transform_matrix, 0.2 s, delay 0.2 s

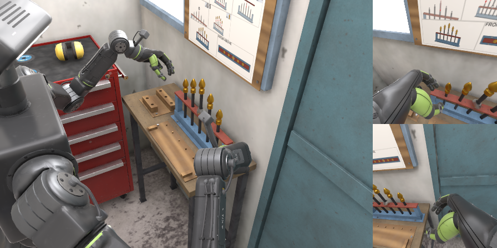R 476 -136 240, 12 67 -74, 98 -18 0, 40, tips 15 19 124, 24 75 125, 6 74 125, -10 40 66, -22 39 60. L 534 336 249, 35 -49 -80, -82 -57 -1, 37, tips 15 -20 124, 24 -73 126, 6 -73 125, -10 -40 66, -22 -39 59. Base. Camera 78 -614 818, 39 69 -61, 87 -49 1
right matrix: 0.134 0.983 0.122 0.476 0.723 -0.182 0.666 -0.136 0.677 -0.001 -0.736 0.240; gripper: 0.040; thumb: 0.015 0.019 0.124; index: 0.024 0.075 0.125; middle: 0.006 0.074 0.125; ring: -0.010 0.040 0.066; little: -0.022 0.039 0.060
left matrix: 0.452 -0.821 0.349 0.534 -0.656 -0.571 -0.494 0.336 0.605 -0.005 -0.796 0.249; gripper: 0.037; thumb: 0.015 -0.020 0.124; index: 0.024 -0.073 0.126; middle: 0.006 -0.073 0.125; ring: -0.010 -0.040 0.066; little: -0.022 -0.039 0.059
base: 0.000 0.000 0.000

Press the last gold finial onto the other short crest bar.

right matrix: 0.135 0.983 0.123 0.475 0.723 -0.182 0.667 -0.136 0.678 -0.001 -0.735 0.240; gripper: 0.041; thumb: 0.016 0.019 0.124; little: -0.021 0.039 0.060
left matrix: 0.453 -0.823 0.344 0.477 -0.656 -0.568 -0.496 0.346 0.604 -0.001 -0.797 0.259; middle: 0.007 -0.073 0.126; ring: -0.010 -0.041 0.065; little: -0.021 -0.039 0.059
